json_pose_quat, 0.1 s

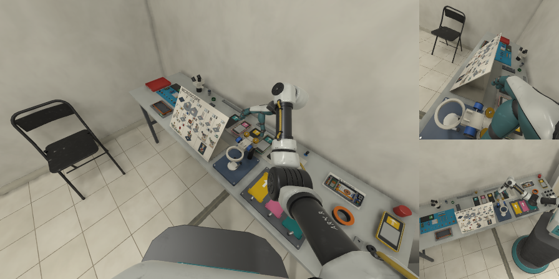R 601 -132 277, -19 19 -96, 74 67 -2, 96, tips 15 -22 118, 21 115 119, 4 116 120, -12 116 116, -28 113 96. Base. Camera 71 5 783, 65 7 -76, 10 -99 0
{"arm": {"position": [0.601, -0.132, 0.277], "rotation": [0.128, -0.400, -0.906, -0.048], "gripper": 0.096, "thumb": [0.015, -0.022, 0.118], "index": [0.021, 0.115, 0.119], "middle": [0.004, 0.116, 0.120], "ring": [-0.012, 0.116, 0.116], "little": [-0.028, 0.113, 0.096]}, "base": [0.000, 0.000, 0.000]}

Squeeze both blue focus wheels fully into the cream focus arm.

{"arm": {"position": [0.604, -0.129, 0.245], "rotation": [0.085, -0.362, -0.928, -0.033], "thumb": [0.015, -0.022, 0.117], "index": [0.021, 0.116, 0.119]}}
